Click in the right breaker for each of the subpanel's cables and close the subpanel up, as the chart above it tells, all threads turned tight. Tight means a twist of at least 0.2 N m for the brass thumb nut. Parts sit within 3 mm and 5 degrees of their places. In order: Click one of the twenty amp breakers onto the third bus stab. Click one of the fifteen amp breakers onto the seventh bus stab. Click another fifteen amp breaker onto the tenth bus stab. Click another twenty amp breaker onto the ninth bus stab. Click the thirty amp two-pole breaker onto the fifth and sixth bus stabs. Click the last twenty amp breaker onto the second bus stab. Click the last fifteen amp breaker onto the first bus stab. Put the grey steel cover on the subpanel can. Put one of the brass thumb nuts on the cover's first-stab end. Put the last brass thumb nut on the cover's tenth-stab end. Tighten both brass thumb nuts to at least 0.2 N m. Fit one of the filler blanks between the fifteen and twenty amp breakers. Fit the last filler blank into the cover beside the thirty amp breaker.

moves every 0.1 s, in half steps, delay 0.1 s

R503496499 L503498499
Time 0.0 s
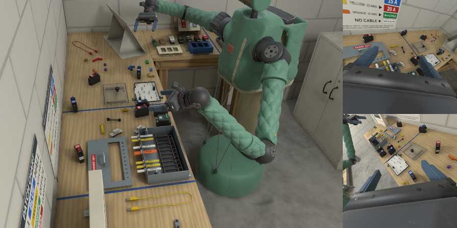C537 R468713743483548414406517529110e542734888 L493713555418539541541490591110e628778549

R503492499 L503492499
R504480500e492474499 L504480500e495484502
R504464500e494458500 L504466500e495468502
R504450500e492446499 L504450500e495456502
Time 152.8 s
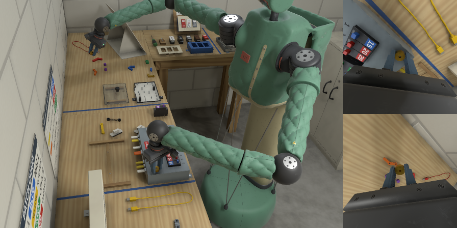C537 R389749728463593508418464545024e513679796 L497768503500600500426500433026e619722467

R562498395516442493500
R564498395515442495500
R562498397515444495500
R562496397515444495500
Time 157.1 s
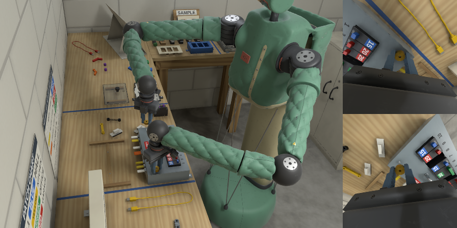C537 R482758571500600500594500465024e459692695 L497768503499600500426499433026e618721467

R503520505
R503526505
R503526505
R502520502
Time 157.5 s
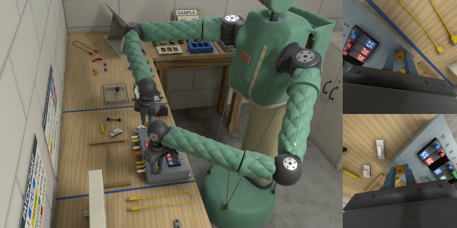C537 R483762572500600500594500465024e459694695 L497768503499600500426499433026e618721467

R502516500
R502514500
R502516500
R502518500
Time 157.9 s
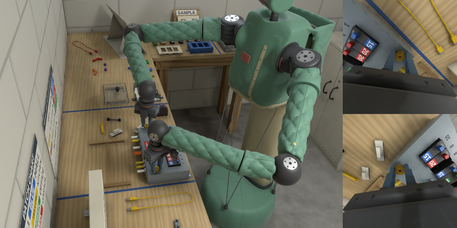C537 R482765572500600500594500465024e460695696 L497768503499600500426499433026e618721467

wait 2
R502514500
R502508500
R502502500
R502498500
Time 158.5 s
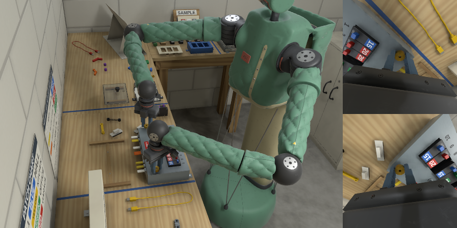C537 R482765572500600500594500465024e460696695 L497768503499600500426499433026e618721467

R502496500
R504496501
hold
hold
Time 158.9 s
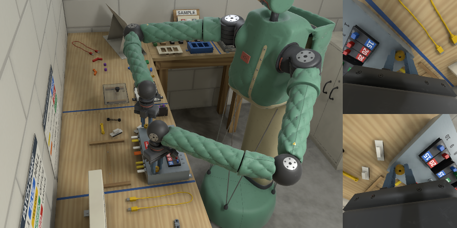C537 R482765572500600500594500465024e460695695 L497768503499600500426499433026e618721467

hold
R502498500
R502500500
R502502500
R502502500
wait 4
R503502503
R504502501
R502502498
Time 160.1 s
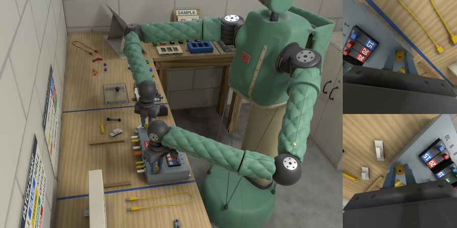C537 R483765572500600500594500465024e460696696 L497768503499600500426499433026e618721467

hold
R500500498
R500500500
R500500502
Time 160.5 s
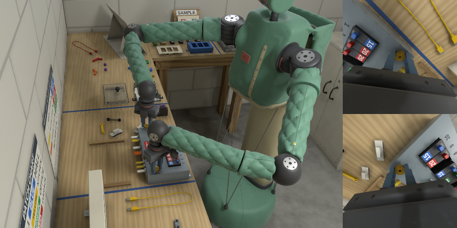C537 R482765572500600500594500465024e460696695 L497768503499600500426499433026e618721467

R502500502
hold
R502500500
R502500500
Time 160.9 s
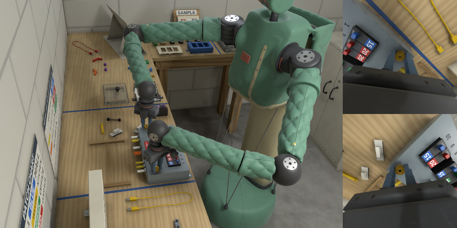C537 R482765572500600500594500465024e460696695 L497768503499600500426499433026e618721467

R504502501
hold
R502500500
R502502502
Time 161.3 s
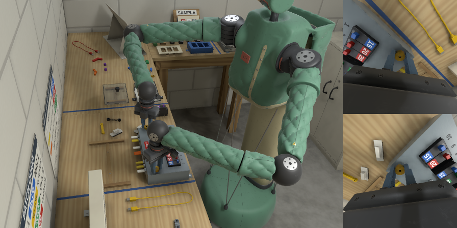C537 R482766572500600500594500465024e460696695 L497768503499600500426499433026e618721467

hold
R502500500
R502502500500500500500
hold
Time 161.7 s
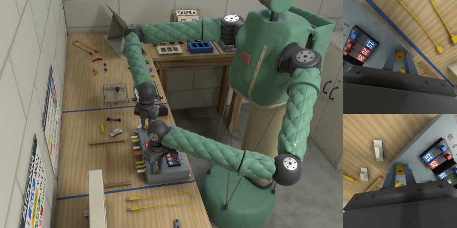C537 R482767572500600500594500465024e460697695 L497768503499600500426499433026e618721467

R502500500
R502500500
R502500500
R502502500
R502504500
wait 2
R502502502
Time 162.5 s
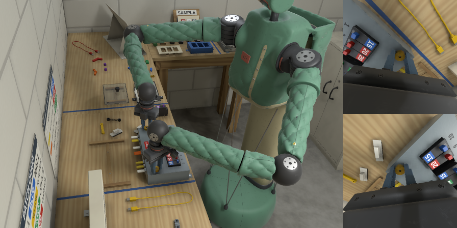C537 R482767572500600500594500465024e460697695 L497768503499600500426499433026e618721467

hold
R502500500
R502496500 L502496500
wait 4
R502498500500546500504 L502498500500544500500
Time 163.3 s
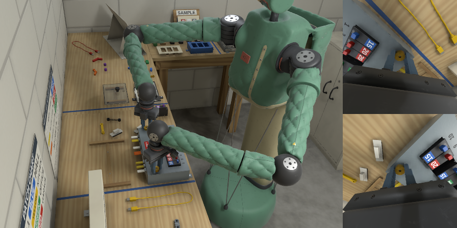C537 R482767572500600500594500465024e460697695 L497768503499600500426499433026e618721467

R502498500500592500500 L502498500500588500500
R502498500500614500500 L502498500500610500500
R502498500500614500500 L502498500498610500500
R502498502500616500500e503522495 L502498500498612500500
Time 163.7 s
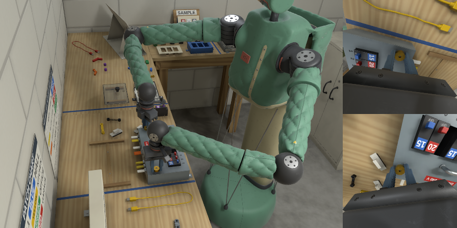C537 R483767571500600500548500412024e460701695 L497768503499600500400499495026e618717466

R502498502500616500500 L502498500498612500500
R500498502500616500500 L502498500500610500500
R500498502500616500500 L502498500498610500500
R502498502500616500500e503520497 L502498500498610500500
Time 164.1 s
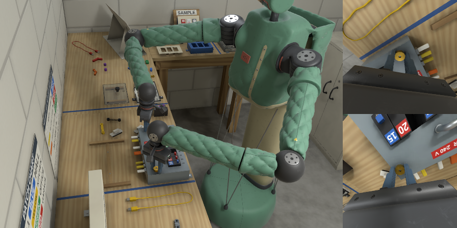C537 R483768571500600500467500405024e461704696 L497768503499600500427500568025e618713465

R501498504500616500500 L502498500498612500500
R501498504500618500500 L502498500498612500500
R501498504500616500500 L502498500498610500500
R501498504500616500500 L502498500498612500500
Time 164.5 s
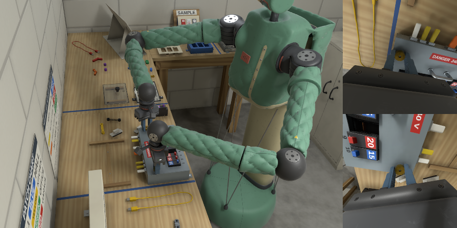C537 R482768571500600500413500451024e462707696 L497768503499600500486500599025e618710464

R501498504500616500500e505522495 L502498500498612500500e485484501
R503498505500616500500 L502498500498612500500
R503498505500618500500 L502498500498612502500
R503498505500616500500 L502498500498612502500
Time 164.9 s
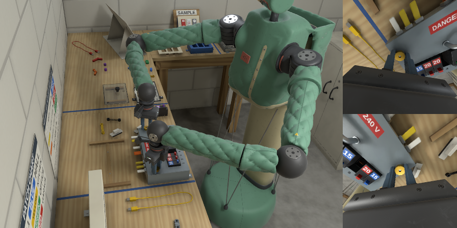C537 R482768571500600500405500531024e463711696 L497768503500600500562500578025e617706463

R503498505500616500500 L502498500498610500500
R503498505500616500500e508528493 L502498500498612500500
R505498505500618500500 L502498500498612502500
R505498505500616500500 L502498500498612502500
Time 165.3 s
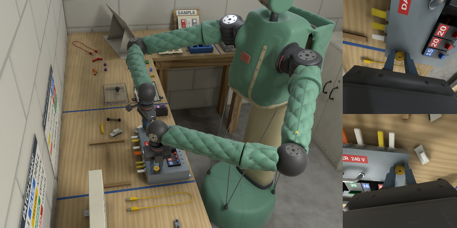C537 R482768571500600500458500591024e464716697 L497768503500600500599500512025e617703463

R505498503500616500500e508528492 L502498500498612502500
R505498503500614498500 L502498500498610500500
R505498503500616498500 L502498500498612500500
R505498503500614500500 L502498500498610500500e483488504
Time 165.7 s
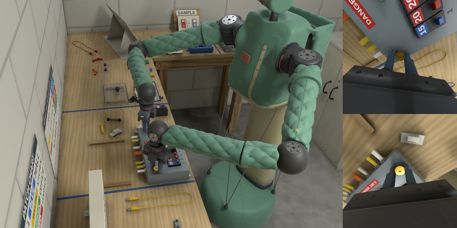C537 R482768571500600500548500588024e466723696 L497768503499600500571501430025e617700462

R503498503500608500500 L502498500498612500500
R504498501498570500500 L502498500498612500500
R504498501 L502498500498602500500
R504498501500504500500 L502498500498566500500
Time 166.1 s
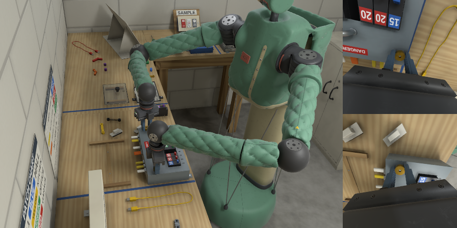C537 R482768572499600500585501552024e467727696 L497768503499600500502500400025e617697462

hold
hold
hold
R504498501500496500510 L502498500498496500510
R504498501500490500500 L502498500498490500509
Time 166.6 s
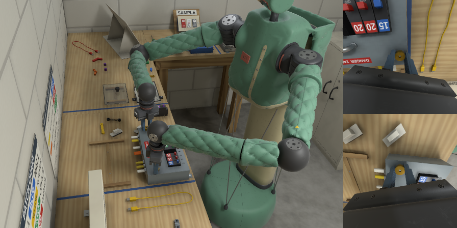C537 R482768572499600500585500552024e467727696 L497768503499600500490500401025e616697462

R504498501500472500500 L502498500500474500500
R504498501500450500500e493484494 L502496502500452500500
R502496500500422500500 L502496500500424500500
R502496502500400500500 L502496502500400500500
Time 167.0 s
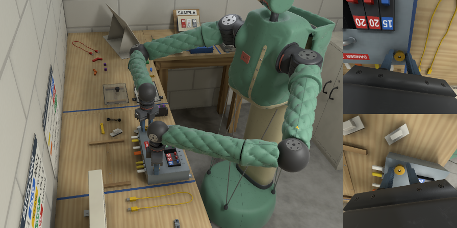C537 R482768572500600500574500567034e467725696 L497768503500600500508500400034e617697462

R502498502500388500500 L502496500500388500500
R502496500500386500500 L502496502500386500500e490514506
R502496500500388500500 L502498500500388500500
R502496500500388500500 L502498500500386500500
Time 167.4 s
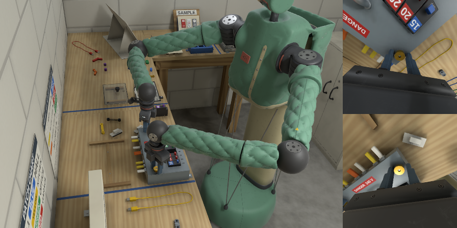C537 R482768572500600500508500600034e465720697 L497768503500600500574500433034e617700462

R502498500500386500500 L502498500500386502500
R502496500500384500500e492474488 L502496502500386502500
R502496502500388500500 L503496503502388500500
R502496500500386500500 L503496503502386500500
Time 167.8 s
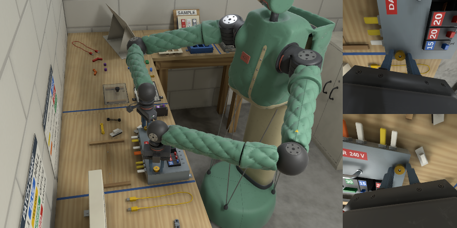C537 R482768572500600500434500575034e463715696 L497768503499600499600501507034e617702463

R502498500500388500500 L502496500500386500500
R502496500500386500500 L500496500500386500500
R502496502500386500500 L502498500500386500500e488514508
R502498500500386500500 L502498500500388500500
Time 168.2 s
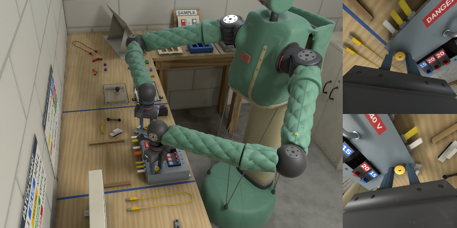C537 R482768572500600500400500493034e462709696 L497768503500600500555500584034e617706463

R502498500500388500500 L502494500500388502500
R502496500500386500500e494478490 L503496503500386502500
R502496502500388500500 L502496500500388500500
R502496500500386500500 L502498502502386500500
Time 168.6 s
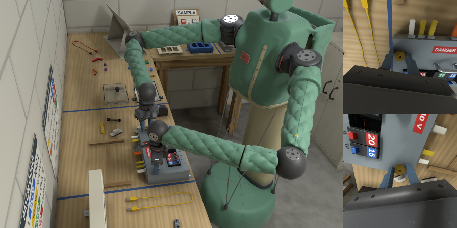C537 R482768572500600500429500430034e461706696 L497768503499600500488500599034e618709464

R503498503500388500500 L502498500502388500500
R502496500500386500500 L502496500500386500500
R502496500500388500500 L502498500500386500500
R502498500500388500500 L502496502500386500500
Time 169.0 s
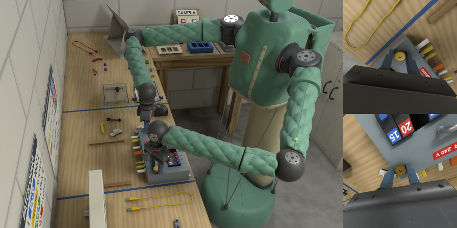C537 R482768572500600500502500400034e461702696 L497768503500600500420500559034e618713465

R502498502500388500500e497482487 L502498500500390500500
R502496502500386500500 L502496502500388500500
R502494500500388500500 L502496500500388500500e492520510
R502496500500394500486 L502496502500392500486
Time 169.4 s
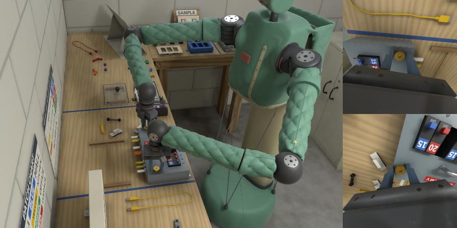C537 R482768572500600500580500440034e460697695 L497767503499600500404499473034e618719466

R502496500500436500500 L502496500500436500500
R502498500500484500500 L502498500500484500500
R502498500500522500500 L502498500500522500500
R502498500500548500492 L502498500500548500500
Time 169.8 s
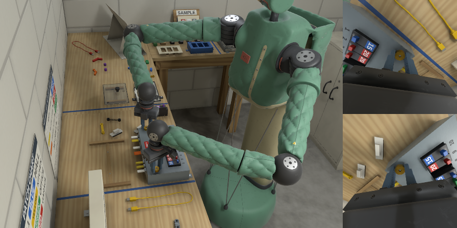C537 R482767572500600500596500474025e460696695 L497767503500600500421500439026e618720467

R502498500500578500500 L502498500500578500500
R502498500500600500500 L502498500500600500492
R502498500500614500504 L502498500500614500500
R502498502500616500500 L502498500498616502500
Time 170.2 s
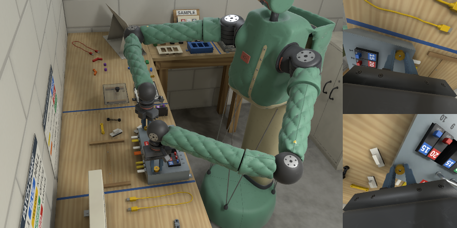C537 R483767572500600500565500424025e460700696 L497767503500600500400500495025e618716466

R502498502500616500500e502516490 L502498500498614502504
R500498502500616500500 L502498500498616502500
R500498502500616500500 L502498500498616500500
R502498502500614500500 L502498500498614500500
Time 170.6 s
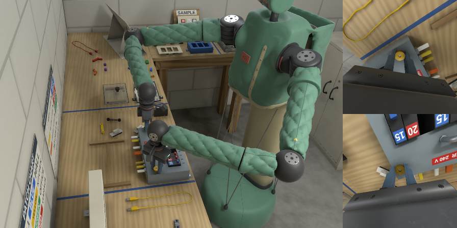C537 R482767571500600500488500401025e461703696 L497767503499600500428500570024e618712464

R502498502500616500500 L502498500500616500500e490482500
R502498502500616500500 L502498500498614500500
R502498502500614500500 L502498500498612500500
R501498504500614500500 L502498500498614500500
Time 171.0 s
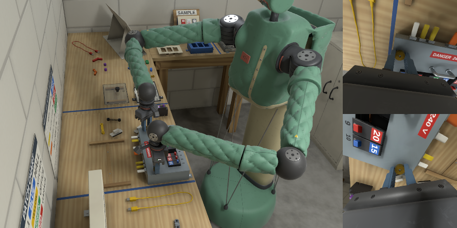C537 R482767571500600500419500441024e462707696 L497767503500600500502500600024e618708464

R501498504500614500500 L502498500498616500500
R503498505500614500500e505524495 L502498500498614502500
R503498505500616500500 L502498500498614502500
R503500505500616498500 L502498500498616502500
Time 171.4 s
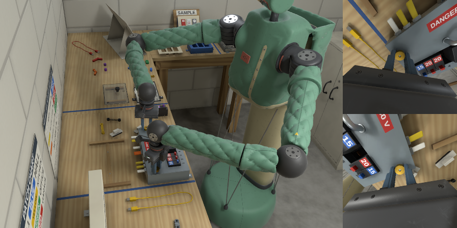C537 R482767571499600500402500519024e463712696 L497767503499600501575500567024e617705463

R503500505500612498500e506524493 L502498500498614500500
R503500505500616498500 L502498500498616500500
R503500505500614500500 L502498500498614502500
R503500503500616500500 L502498500498616502500e485486503
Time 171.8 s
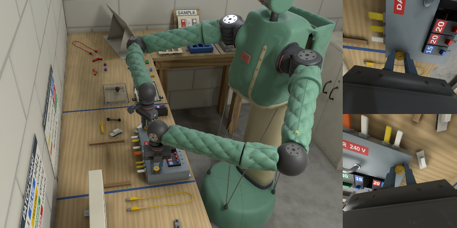C537 R482767571500600500438500579024e463715697 L497768503500600501600500502024e617702463

R503500503500616498500 L502498500498614502500
R503500503500614498500 L502498500498612502500
R503500503500616500500e508526492 L502498500498616502500
R503500503500616500500 L502498500498616500500
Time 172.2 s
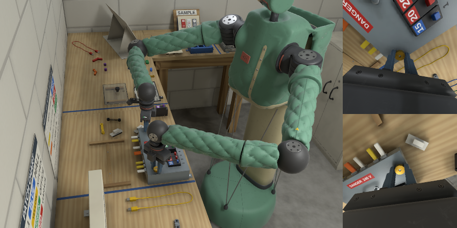C537 R482768571500600500515500599024e465721696 L497768503499600500570501429024e617699462

R503500503500612500500 L502498500498612500500
R503500503500608500500 L502498500498608500500
R503500503500570500500 L502498500498570502500
L502498500498528502500
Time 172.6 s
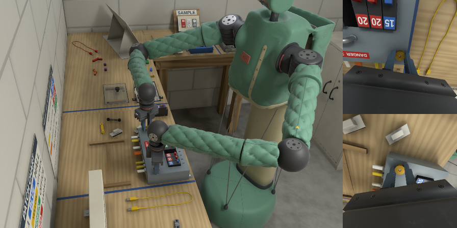C537 R482768571500600500582500557024e467726696 L497768503500600501497501400024e616697462

R503500503500504500500
hold
R502498502500500500500
hold
hold
